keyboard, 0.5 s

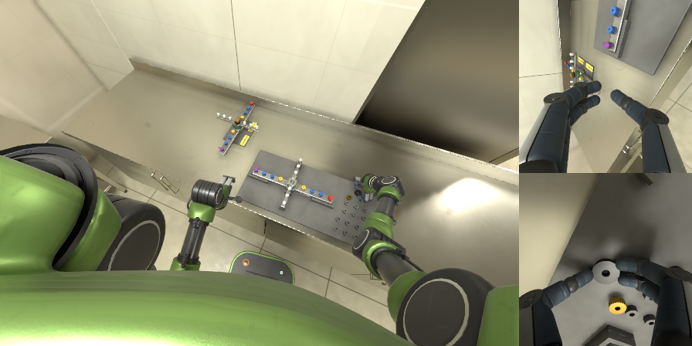R 517 928 381, 0 100 0, 26 0 -96, 29, tips 0 -24 130, 12 21 131, -12 23 131. L -125 729 339, 19 64 74, -16 77 -62, 13, tips 0 16 145, 12 -14 146, -12 -14 146. Base. Camera 941, 0 88 48, 100 0 0

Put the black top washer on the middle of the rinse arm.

R> r6 x21 thumb 0 8 -4 index 0 -4 -3 middle 0 -6 -2
